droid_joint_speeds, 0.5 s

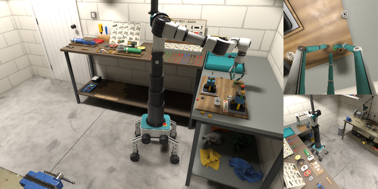R joints 75 16 -92 75 78 -82 39, 642 -21 911, -2 0 -100, 93 36 -2, 34, tips 0 -23 199, 20 12 200, -20 12 199. Torso joints 478. Base. Camera 22 -1445 1658, -9 83 -54, 100 9 -2

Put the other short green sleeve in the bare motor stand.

[-0.01, -0.06, 0.00, -0.10, 0.00, 0.02, -0.09, 0.81, 0.000, 0.000, 0.000, 0.000, 0.000, 0.000, 0.000, 0.000, 0.000, 0.000, 0.000, 0.000, 0.000]
